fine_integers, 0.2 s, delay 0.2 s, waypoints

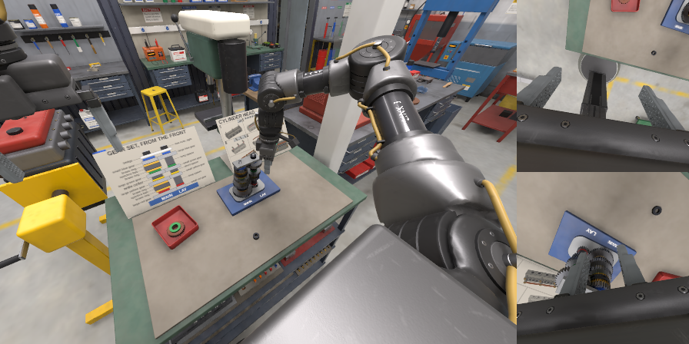R 532 -385 256, 1 0 -100, -67 74 0, 40. L 453 54 555, 0 0 -100, 0 -100 0, 110. Base. Head -35 43. Camera 117 -50 724, 60 -42 -68, -57 -82 0
53187,-38511,25638,-11325,29254,-44,3989,45267,5420,55519,-31407,-4,1,11000,0,0,0,-6101,7494

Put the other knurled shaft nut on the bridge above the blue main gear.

45569,-29318,14611,-27401,15292,-46,4289,45424,5535,55471,-31418,-5,-5,11000,68,-2,3,-6098,7493
